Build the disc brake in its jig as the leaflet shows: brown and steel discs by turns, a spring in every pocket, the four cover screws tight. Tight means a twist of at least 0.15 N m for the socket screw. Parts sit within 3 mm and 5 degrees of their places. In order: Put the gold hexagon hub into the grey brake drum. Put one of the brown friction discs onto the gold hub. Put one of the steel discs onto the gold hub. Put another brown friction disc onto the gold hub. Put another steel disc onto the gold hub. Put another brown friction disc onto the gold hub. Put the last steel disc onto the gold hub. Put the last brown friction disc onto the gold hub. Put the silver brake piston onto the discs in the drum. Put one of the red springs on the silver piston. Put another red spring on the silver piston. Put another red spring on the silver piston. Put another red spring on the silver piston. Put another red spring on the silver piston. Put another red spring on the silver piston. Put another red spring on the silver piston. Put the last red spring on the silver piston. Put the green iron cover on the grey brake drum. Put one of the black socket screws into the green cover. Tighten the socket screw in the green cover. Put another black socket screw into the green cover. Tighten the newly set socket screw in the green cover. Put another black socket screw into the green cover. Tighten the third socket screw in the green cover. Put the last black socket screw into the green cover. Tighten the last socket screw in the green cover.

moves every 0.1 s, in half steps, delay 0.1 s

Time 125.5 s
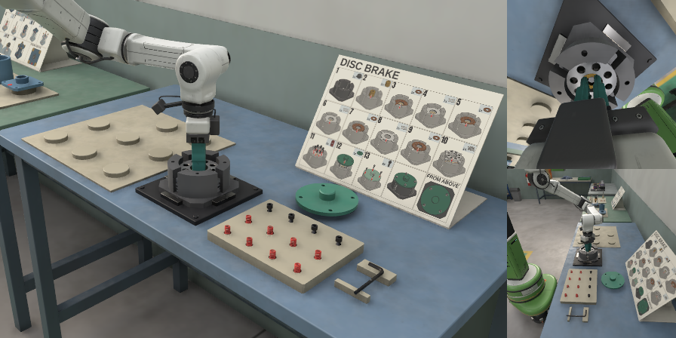C526 R476645553500600500503500400012e407582599

hold
R500496500500500500494
R500496500500500500494
R500496500500500500494
hold
R500500500502500500495
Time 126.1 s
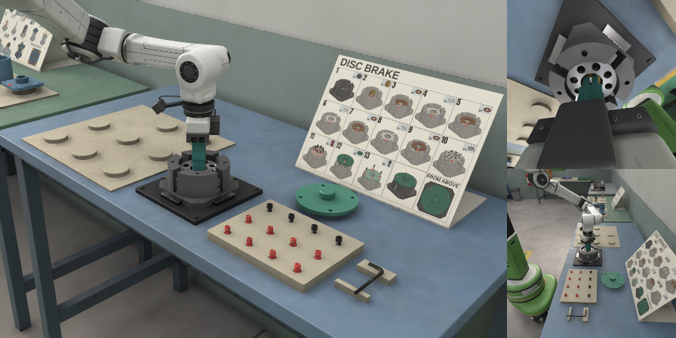C526 R476645553500600499502499400001e407582599

hold
R498500500500500500500
hold
hold
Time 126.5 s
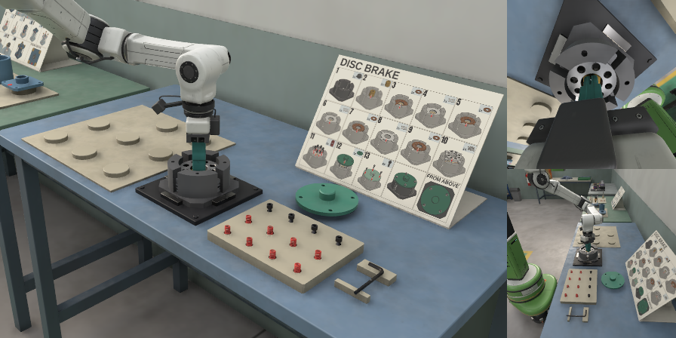C526 R476645553500600500502500400001e407582599

hold
hold
hold
R502478498
R508458491500498500500
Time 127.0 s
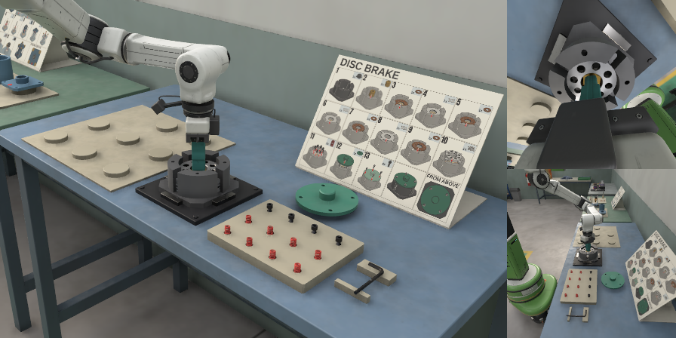C526 R476645553500600500503500400000e407582599

R526450468500492500500
R545456441500488500500e576498481
R559472421500484500500e595504466
R565486416500482500500e598510452
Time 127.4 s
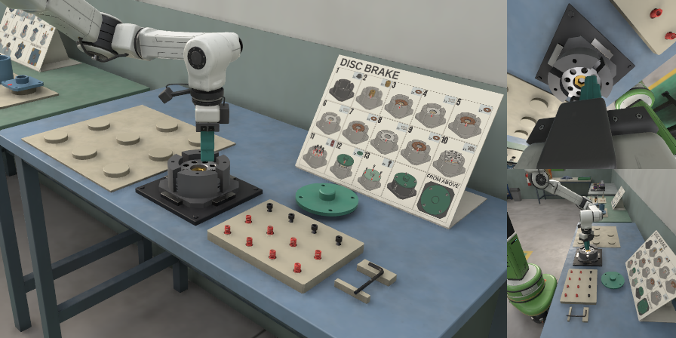C526 R483635544500600500509500400000e416581598

R566500414500482500500e593516443
R566510414500482500500e586516438
R560530423500482498500e570518437
R550544436500486498500e551520442
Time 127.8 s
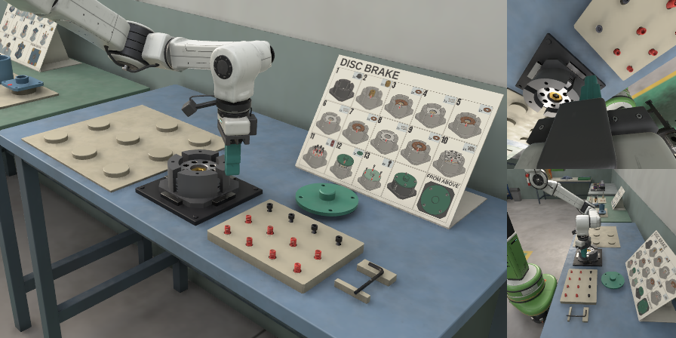C526 R497636526499600500522500403000e436584586

R529546460500492498500e525518462
R511538484
R502524498
R502512502
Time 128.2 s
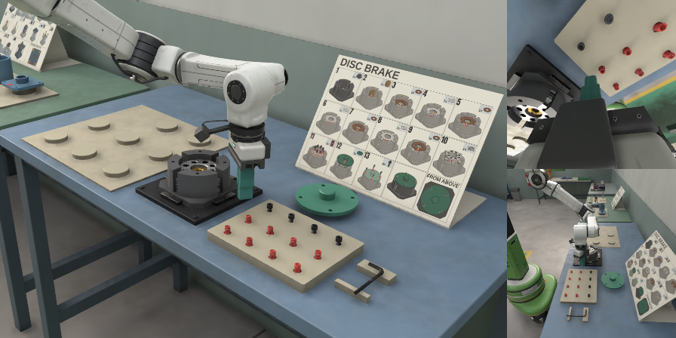C526 R502645519500600500527500404000e443587577

hold
hold
R498500500
hold
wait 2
